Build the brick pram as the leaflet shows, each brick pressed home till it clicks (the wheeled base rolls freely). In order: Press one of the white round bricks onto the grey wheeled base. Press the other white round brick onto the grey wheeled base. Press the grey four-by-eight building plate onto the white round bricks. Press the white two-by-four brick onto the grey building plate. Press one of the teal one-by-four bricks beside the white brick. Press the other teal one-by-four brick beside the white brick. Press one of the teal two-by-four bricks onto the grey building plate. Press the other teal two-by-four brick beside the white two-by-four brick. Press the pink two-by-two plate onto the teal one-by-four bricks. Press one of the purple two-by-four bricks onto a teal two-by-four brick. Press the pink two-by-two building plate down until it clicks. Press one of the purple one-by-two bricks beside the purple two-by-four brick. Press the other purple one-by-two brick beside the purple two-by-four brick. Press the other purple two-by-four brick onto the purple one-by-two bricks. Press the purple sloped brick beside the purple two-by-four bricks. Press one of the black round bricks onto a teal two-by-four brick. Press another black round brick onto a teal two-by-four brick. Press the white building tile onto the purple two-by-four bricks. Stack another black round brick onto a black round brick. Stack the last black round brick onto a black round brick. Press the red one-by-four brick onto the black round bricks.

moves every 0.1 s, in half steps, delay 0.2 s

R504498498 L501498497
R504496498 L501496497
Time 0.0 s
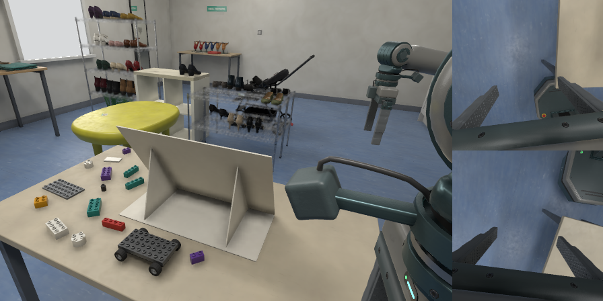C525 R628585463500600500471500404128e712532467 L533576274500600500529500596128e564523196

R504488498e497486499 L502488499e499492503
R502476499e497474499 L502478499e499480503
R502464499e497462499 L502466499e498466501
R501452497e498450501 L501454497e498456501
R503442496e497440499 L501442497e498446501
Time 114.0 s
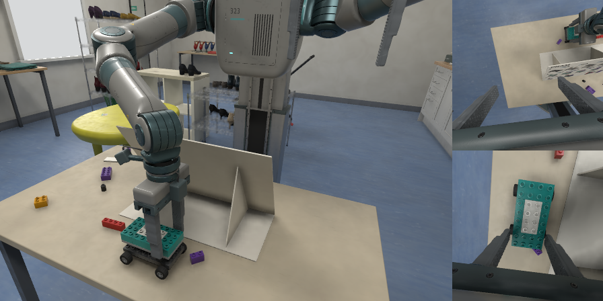C525 R472615364500600500538500592074e430519434 L546515367500600500408500539128e627462390

R499494503
R499480503e501486497
R499458503e496472496
R499418503e486448494
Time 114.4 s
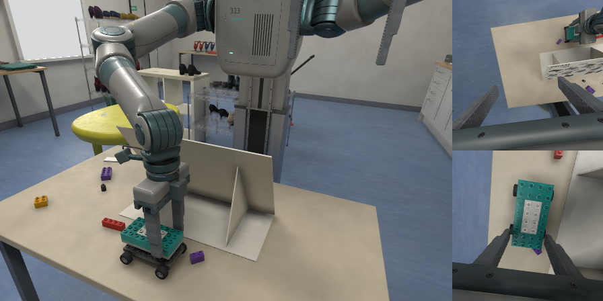C525 R472615364500600500538500592074e430519434 L546515367500600500408500539128e627462390

R499384503500502500500e479432495
R499360503500504500500e476418497
R499350503500506500476
R499348503500506500500
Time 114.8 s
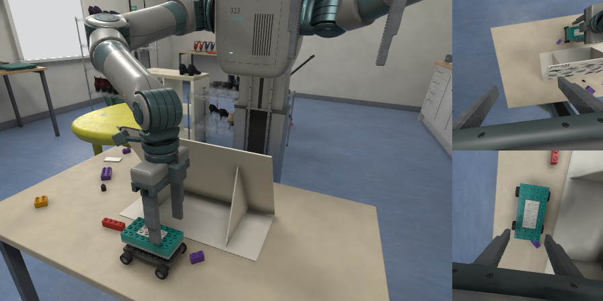C525 R472605364500600500539500592074e427512433 L546515367500600500408500539128e627462390

R500348504500506500500
R502348513502506499500e488416504 Le496500497
R506354524502506499500e486416507
R516368553502508499500e478420514
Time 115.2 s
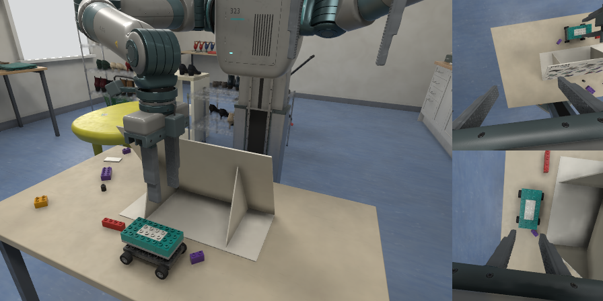C525 R472578364500600499542501591050e423498433 L546515367500600500408500539128e627462390

R526390583500508500500e468432521
R535422612500510500500e455444532
R542448631500508500500
R545472641502508499500
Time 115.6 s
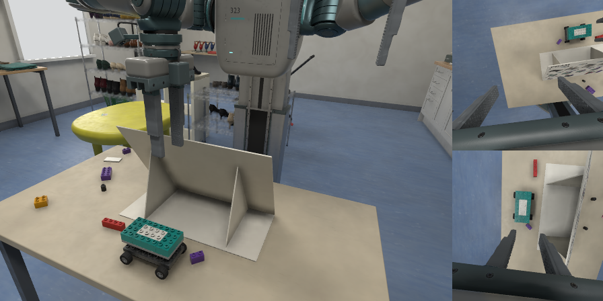C525 R474560370500600499545500589050e419484436 L546515367500600500408500539128e627462390

R547486646502506499500
R548496648503506501500
R548502648502508499500e482494514
R547516646502508499500e488500508
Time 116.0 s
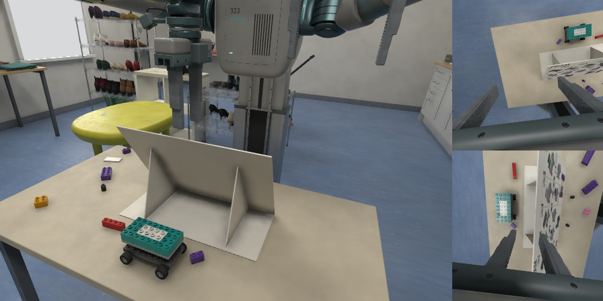C525 R481553391500600499549501587050e412478441 L546515367500600500408500539128e627462390

R545534641504508498500e496508502
R543558633504508498500e505528493
R540578623
R537596613502506499500
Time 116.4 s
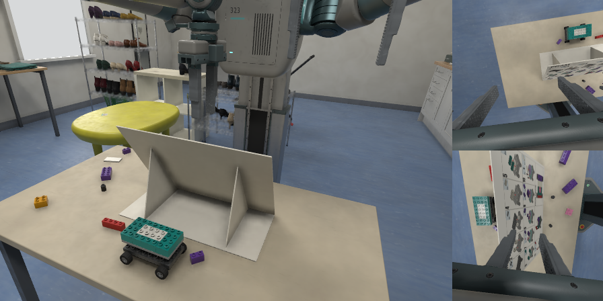C525 R489556416500600499553501585050e409477443 L546515367500600500408500539128e627462390

R535608604502506499500
R530616595502508499500
R529620588502508499500
R527622585502508499500
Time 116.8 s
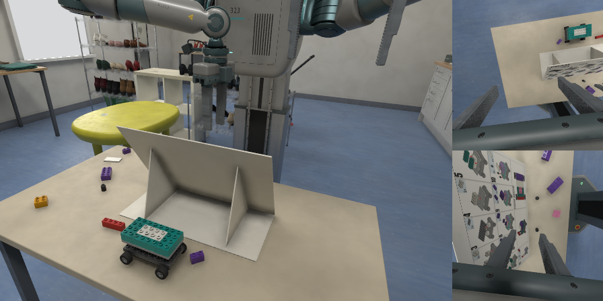C525 R494569431500600499556501583050e412485440 L546515367500600500408500539128e627462390

R528624582500506500500
R526624581500506500500
R527624580499506498500
R526624581499506498500
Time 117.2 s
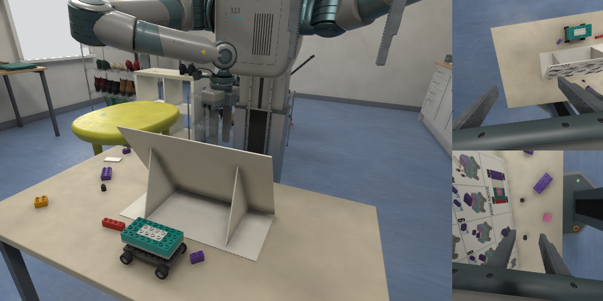C525 R499591446500600500559500580050e417503437 L546515367500600500408500539128e627462390

R524624578500506500500e532622519
R519618564500506500500e530608523
R515608546
R509574527
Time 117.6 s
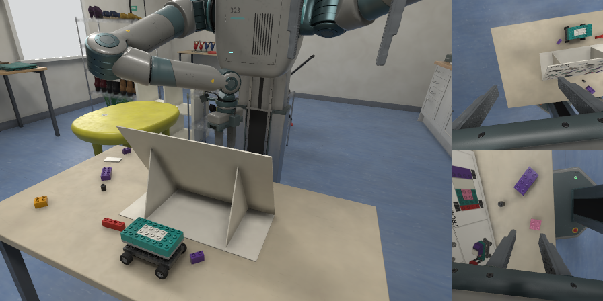C525 R503611458500600500562500578050e422523439 L546515367500600500408500539128e627462390

R503540514
hold
hold
R499500503
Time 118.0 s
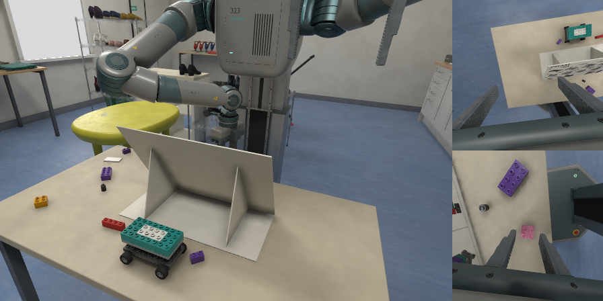C525 R505622462500600500563500577050e425535442 L546515367500600500408500539128e627462390

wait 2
R498522501
R498544501
R498546501
R500532500499500498500
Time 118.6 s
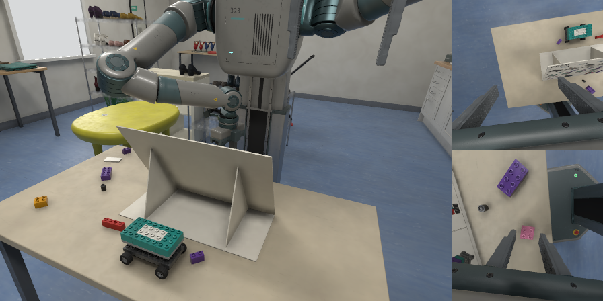C525 R505624462500600500563500577050e425536443 L546515367500600500408500539128e627462390

hold
hold
hold
hold
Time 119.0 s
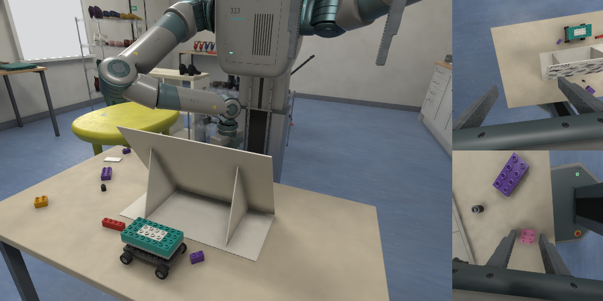C525 R505629462500600500563500577050e425539445 L546515367500600500408500539128e627462390

R499500503500500500464
hold
hold
hold
hold
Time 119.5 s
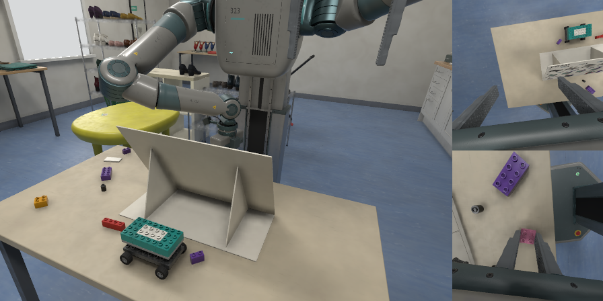C525 R505630462500600500563500577031e425539445 L546515367500600500408500539128e627462390

hold
R495452494
R490406485e486430473
R481370467498498501490e476396465
R475362455500496500490e466376468
R469364444500494500490e459366476
